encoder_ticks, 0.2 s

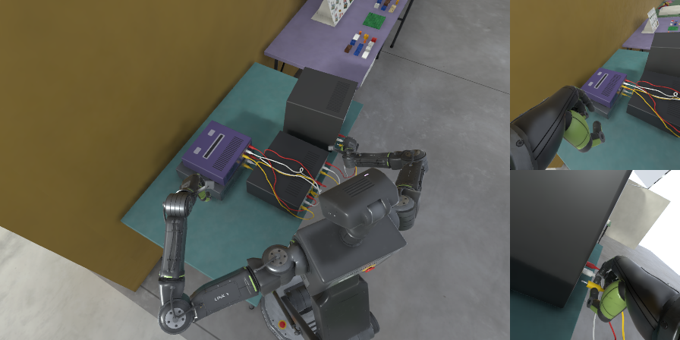R joints 61 55 -103 85 1 -60 135, 558 -434 30, 41 -10 -91, 59 -73 35, 0, tips 18 35 106, 19 56 108, 7 45 62, -10 43 56, -22 42 51. L joints 77 95 -49 118 107 -71 36, 381 336 418, -1 -42 -91, -100 1 0, 11, tips 18 -29 106, 17 -65 107, 6 -43 74, -10 -40 66, -21 -39 60. Torso joints 451. Base. Camera -138 370 1391, 47 -20 -86, -39 -92 0
2741,2679,877,3011,2064,1366,3580,0,18,35,106,19,56,108,7,45,62,-10,43,56,-22,42,51,2927,3125,1493,3396,3266,1241,2453,11,18,-29,106,17,-65,107,6,-43,74,-10,-40,66,-21,-39,60,451,0,0,2048

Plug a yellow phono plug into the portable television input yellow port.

2742,2675,878,3010,2066,1362,3575,0,21,52,97,22,40,97,7,45,62,-10,43,56,-21,41,52,2927,3126,1493,3396,3266,1242,2453,11,18,-29,106,18,-65,107,6,-44,74,-10,-40,65,-21,-39,60,451,0,0,2048
